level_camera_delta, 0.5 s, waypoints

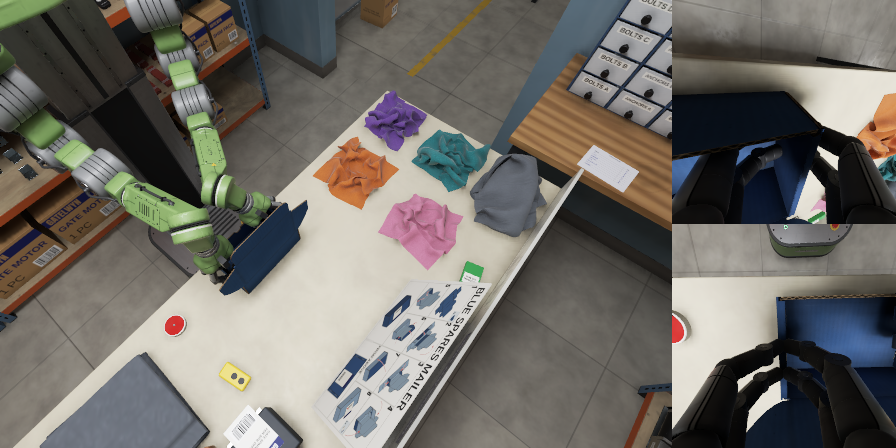R -313 926 338, 0 100 -1, 63 1 77, 0, tips 19 -5 145, 18 6 145, -18 5 146, -18 -8 145. L -201 978 513, 38 91 15, 53 -35 77, 7, tips 18 13 144, 18 -9 143, -18 -8 143, -18 13 144. Base. Camera 1806, -2 89 45, 100 2 0

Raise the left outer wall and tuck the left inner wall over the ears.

R495486493500500500536t500469502i500529502m500529501r500473501 L500501499492502508502t500501500i500499500m500499500r500501500 B500500500
